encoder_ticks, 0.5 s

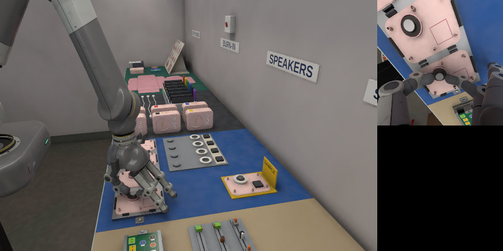R joints -25 25 -33 141 31 24 -13, 396 -37 825, 1 -1 -100, 84 -55 2, 22, tips 0 -25 157, 30 113 167, 0 21 159, -30 113 167. Torso joints 730. Base. Camera 419 -644 1307, 22 89 -41, 97 -25 -2
1760,2327,1673,3653,2399,2325,1897,22,0,-25,157,30,113,167,0,21,159,-30,113,167,730,0,0,2048

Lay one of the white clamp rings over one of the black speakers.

1722,2311,1641,3650,2363,2349,1927,25,0,-26,158,30,124,158,0,23,160,-30,125,157,730,0,0,2048
